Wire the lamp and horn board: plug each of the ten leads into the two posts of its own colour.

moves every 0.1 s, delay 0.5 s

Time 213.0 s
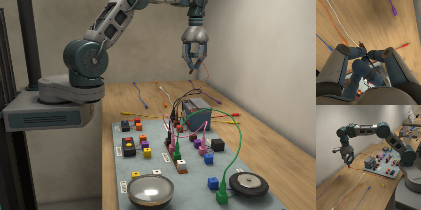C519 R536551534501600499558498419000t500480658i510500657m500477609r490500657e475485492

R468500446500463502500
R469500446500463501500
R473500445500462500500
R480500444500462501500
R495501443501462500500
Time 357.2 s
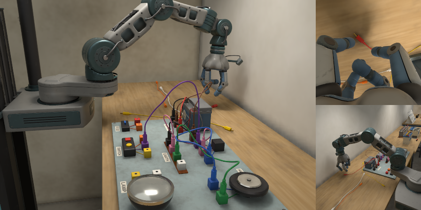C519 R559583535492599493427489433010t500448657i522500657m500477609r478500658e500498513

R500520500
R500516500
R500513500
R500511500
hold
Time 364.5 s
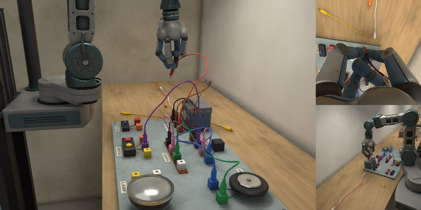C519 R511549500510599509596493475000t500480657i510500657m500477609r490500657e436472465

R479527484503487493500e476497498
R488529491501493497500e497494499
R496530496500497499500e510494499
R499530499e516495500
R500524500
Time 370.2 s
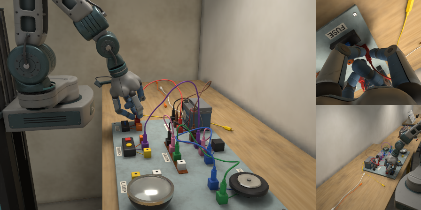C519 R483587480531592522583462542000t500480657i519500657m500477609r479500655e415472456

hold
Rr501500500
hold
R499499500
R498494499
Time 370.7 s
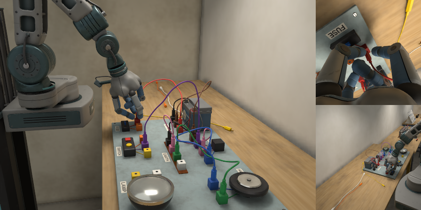C519 R483586480531592522583462542000t500480657i523500657m500477609r477500657e415472456

R495486497e480500502
R492475494e468500502
R488465492
R486455490
R488448489498497501500
R500444494493489505500
R518446499488482508500
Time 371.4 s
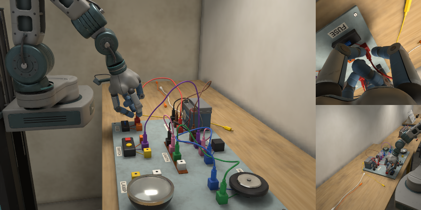C519 R481582479531593522583462541000t500480657i522500657m500477609r478500657e407472456

R537455504486475509500
R548465506486471507500
R556479508488470504500
R561491509490471502500
R563498509492473501500
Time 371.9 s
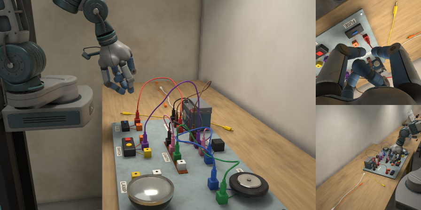C519 R477556475526595518579468552000t500480657i522500657m500477609r478500657e395473455

R563500509493473500500
R563502509494472500500e565514516
R563506509494472500500e565518518
R560516508495472502500e565522518
R557525508495471505500
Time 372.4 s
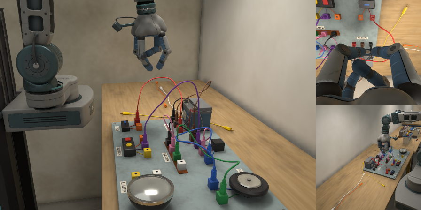C519 R504543477511599506544490589000t500480657i522500657m500477609r478500657e430473458

R550537507496472507500
R542547507498474509500
R534553505499476511500
R528554504500478511500
R523549504501482509500
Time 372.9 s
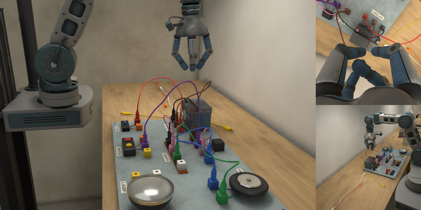C519 R535547481505600501495499600000t500480657i522500657m500477609r478500657e465483467

R518540504501485508500
R513528503501489505500
R508518503501493503500
R503508501
hold
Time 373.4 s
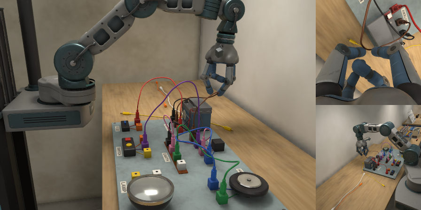C519 R554572483485599497453495588000t500480657i522500657m500477609r478500657e494501475

R500501500
R500500500500500500500
hold
hold
Rt500485500
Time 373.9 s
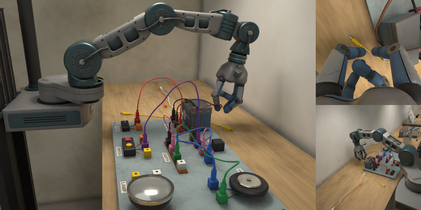C519 R559582484478598497442490581000t500480657i522500657m500477609r478500657e502508478

Rt500481500
Rt500479500
Rt500481500
Rt500487500
hold
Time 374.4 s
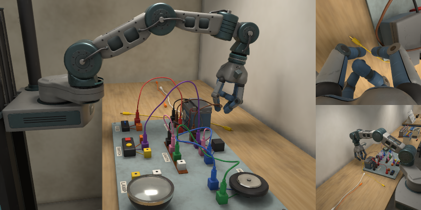C519 R559583484478598497442490580000t500480657i522500657m500477609r478500657e502508478

hold
hold
hold
R500507499500499500500
R501514499e501509498
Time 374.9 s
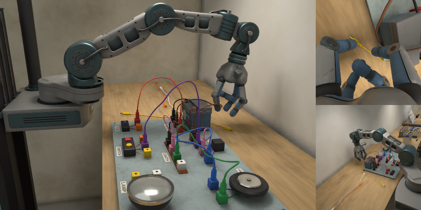C519 R559583484478598497442490581008t500450658i522500657m500477609r478500657e502508478

R501520499500498500500
R500523499500497500500
R500521499
R500517499
R500513499
R500511499
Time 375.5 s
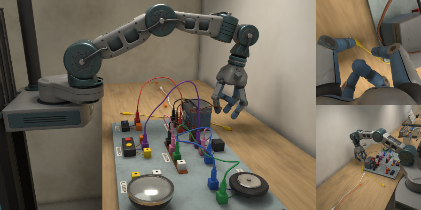C519 R559586483478598496441490580009t500449658i522500657m500477609r478500657e502511478

R500506500
hold
Rt500499500
R500502500
Rt500498500i491500500r509500500
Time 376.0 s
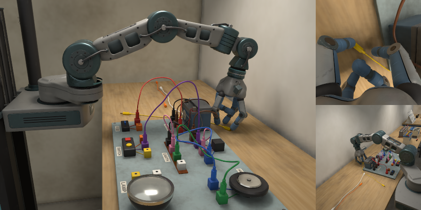C519 R559596483478598496439490579009t500449658i522500657m500477609r478500657e504514478

hold
Ri491500500r509500500
Rt500498501i491500499r509500499
hold
Rt500499502i495500499
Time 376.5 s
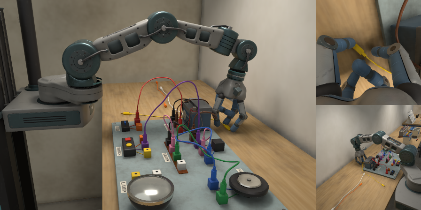C519 R559597483479598495439491579009t500449657i521500657m500477609r479500657e503514478

Ri497500499
hold
Rt500498500
Rt500498499
Rt500498498
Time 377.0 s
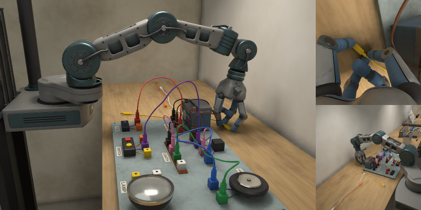C519 R559596483479598495439491579009t500448658i510500657m500477609r490500657e503514478

Rt500498497
Rt500498498
Rt500499500
Rt500499502
Rt500501504
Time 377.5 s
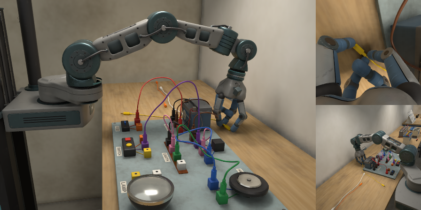C519 R559597483479598495439491579009t500448657i510500658m500477609r490500657e503514478

Rt500502505
R500499500
R499494500t500502502
R499486501t500501499
R500476501t500500496
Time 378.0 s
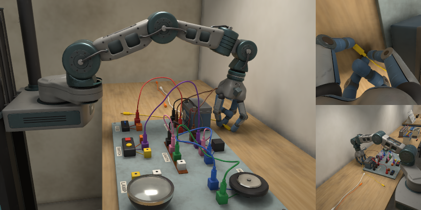C519 R559597483479598496439490579010t500448657i510500658m500477609r490500657e503514478

R500473500t500499495
R500478500t500498494
R500486500t500499497
Rt500499501
Rt500500503
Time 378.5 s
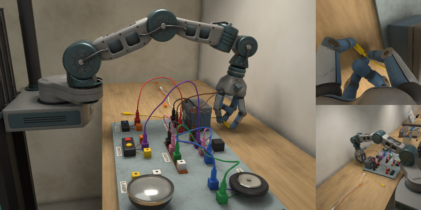C519 R559590483479598496439490578008t500450659i510500658m500477609r490500657e503512478

R499500500
hold
hold
hold
Rt500519500
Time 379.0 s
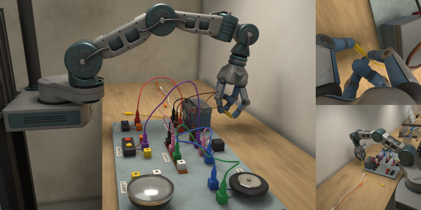C519 R559584483479598496439490578010t500448656i510500658m500477609r490500657e502509479

Rt500518503
Rt500517503
Rt500519500
Rt500522497
Rt500525494
Rt500526490
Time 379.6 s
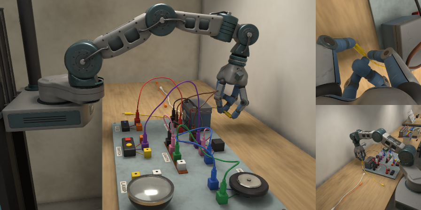C519 R559584483479598496439490578001t500457658i510500658m500477609r490500657e502509479

Rt500518491
Rt500505495
Rt500496499
Rt500493501
Rt500493502
